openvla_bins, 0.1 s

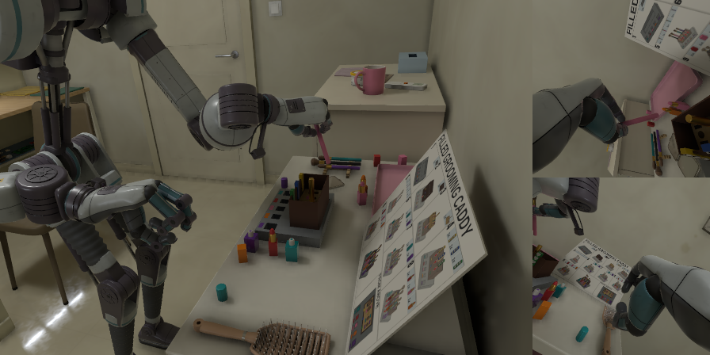R -151 107 647, 70 69 17, 67 -57 -46, 12, tips 24 36 133, 26 81 135, 9 54 93. L 130 -121 920, 35 21 91, -90 36 26, 0, tips 22 -45 153, 24 -71 155, 9 -55 79. Base. Camera 528, -7 -90 -44

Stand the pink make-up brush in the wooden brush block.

128 128 128 128 128 128 25 128 128 128 128 128 128 128 128 128 125 132 122 139 131 137 0 128 128 128 128 128 128 128 128 128 128 128 128
